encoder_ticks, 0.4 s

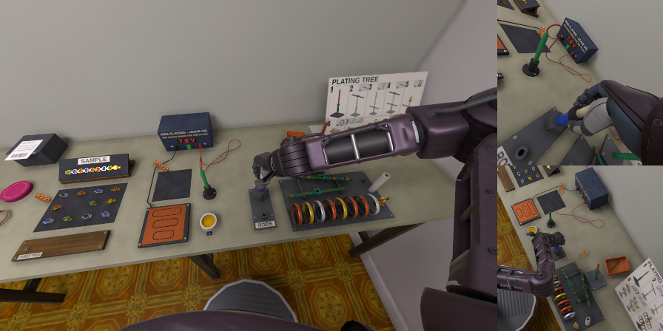R joints 105 29 -120 125 48 -51 81, 436 8 125, 0 -1 -100, 83 56 -1, 24, tips 13 20 105, 20 56 106, 6 58 106, -8 34 55, -18 33 50. Torso joints 665. Base. Head 7 51. Camera 126 7 561, 63 8 -78, 13 -99 0
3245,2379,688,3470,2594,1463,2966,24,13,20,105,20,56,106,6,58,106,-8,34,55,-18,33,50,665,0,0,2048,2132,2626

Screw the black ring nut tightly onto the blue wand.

3295,2152,663,3412,2782,1132,3593,5,15,43,96,18,45,102,4,45,101,-8,34,52,-18,33,48,666,0,0,2048,2132,2626
